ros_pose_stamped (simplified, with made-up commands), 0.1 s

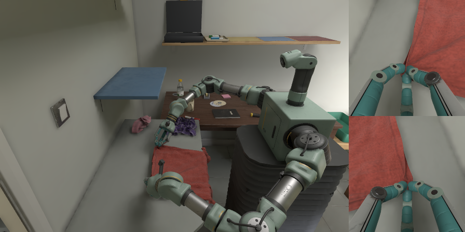R 643 -123 850, 42 61 -67, 82 -57 0, 2, tips 0 -7 148, 7 6 148, -7 5 148. L 644 183 851, 44 -60 -67, -80 -59 1, 0, tips 0 5 148, 10 -6 149, -6 -3 149. Base. Camera 496 806 1543, 5 -88 -48, -100 -5 -2
right_pose: {position: {x: 0.6432, y: -0.1232, z: 0.8498}, orientation: {x: -0.809, y: -0.425, z: -0.358, w: 0.191}}
right_gripper: {position: 0.0015}
right_thumb: {thumb_x: 0.0000, thumb_y: -0.0075, thumb_z: 0.1476}
right_index: {index_x: 0.0072, index_y: 0.0063, index_z: 0.1477}
right_middle: {middle_x: -0.0075, middle_y: 0.0053, middle_z: 0.1479}
left_pose: {position: {x: 0.6438, y: 0.1831, z: 0.8505}, orientation: {x: 0.817, y: -0.411, z: 0.360, w: 0.185}}
left_gripper: {position: 0.0000}
left_thumb: {thumb_x: 0.0000, thumb_y: 0.0050, thumb_z: 0.1480}
left_index: {index_x: 0.0102, index_y: -0.0056, index_z: 0.1493}
left_middle: {middle_x: -0.0056, middle_y: -0.0034, middle_z: 0.1493}
base: {forward: 0.0000, left: 0.0000, turn_left: 0.000}

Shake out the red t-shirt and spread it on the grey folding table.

right_pose: {position: {x: 0.6732, y: -0.1228, z: 0.8362}, orientation: {x: -0.822, y: -0.398, z: -0.368, w: 0.175}}
right_gripper: {position: 0.0337}
right_thumb: {thumb_x: 0.0000, thumb_y: 0.0195, thumb_z: 0.1293}
right_index: {index_x: -0.0240, index_y: -0.0142, index_z: 0.1198}
right_middle: {middle_x: 0.0238, middle_y: -0.0134, middle_z: 0.1198}
left_pose: {position: {x: 0.6737, y: 0.1837, z: 0.8369}, orientation: {x: 0.825, y: -0.394, z: 0.366, w: 0.174}}
left_gripper: {position: 0.0416}
left_thumb: {thumb_x: 0.0000, thumb_y: -0.0231, thumb_z: 0.1292}
left_index: {index_x: -0.0264, index_y: 0.0146, index_z: 0.1194}
left_middle: {middle_x: 0.0292, middle_y: 0.0169, middle_z: 0.1174}
base: {forward: 0.0000, left: 0.0002, turn_left: 0.000}
